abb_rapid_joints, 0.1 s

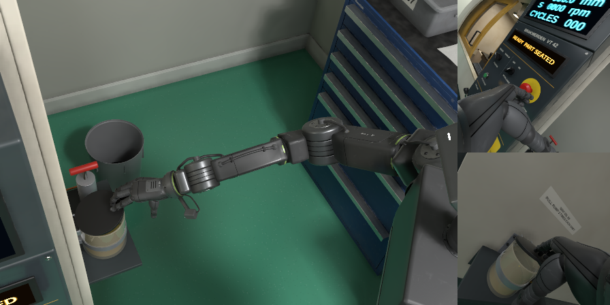R joints 49 29 -65 75 24 -30 38, 666 -98 935, 34 14 -93, 86 35 37, 81, tips 13 -10 103, 18 89 104, 3 90 105, -10 90 102, -24 88 86. L joints 7 40 24 112 92 -56 48, 512 316 1229, 31 -94 -13, -95 -31 -4, 81, tips 13 10 103, 18 -89 104, 3 -89 105, -11 -90 102, -24 -88 86. Torso joints 831. Camera 319 539 2070, 14 -61 -78, -94 -33 10
T_ROB_R: MoveAbsJ [49.2,29.1,-65.2,75.0,23.9,-29.7,37.9], vmax, fine, tool0;
T_ROB_R: g_MoveTo 80.6;
T_ROB_R: Set_thumb [12.6,-10.5,103.3];
T_ROB_R: Set_index [17.7,89.1,104.2];
T_ROB_R: Set_middle [3.3,89.8,105.2];
T_ROB_R: Set_ring [-10.5,90.3,102.1];
T_ROB_R: Set_little [-23.7,88.1,85.6];
T_ROB_L: MoveAbsJ [7.2,40.2,24.2,111.9,91.5,-55.9,48.2], vmax, fine, tool0;
T_ROB_L: g_MoveTo 80.6;
T_ROB_L: Set_thumb [12.6,10.3,103.3];
T_ROB_L: Set_index [17.8,-89.0,104.3];
T_ROB_L: Set_middle [3.3,-89.5,105.3];
T_ROB_L: Set_ring [-10.6,-90.1,102.1];
T_ROB_L: Set_little [-23.6,-87.9,85.8];
Set_torso [830.6];

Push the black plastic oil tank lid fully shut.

T_ROB_R: MoveAbsJ [47.3,27.7,-64.9,71.7,22.0,-26.8,37.9], vmax, fine, tool0;
T_ROB_R: Set_thumb [12.5,-10.3,103.3];
T_ROB_R: Set_index [17.8,89.0,104.3];
T_ROB_R: Set_middle [3.3,89.6,105.3];
T_ROB_R: Set_ring [-10.6,89.9,102.2];
T_ROB_R: Set_little [-23.6,87.8,85.8];
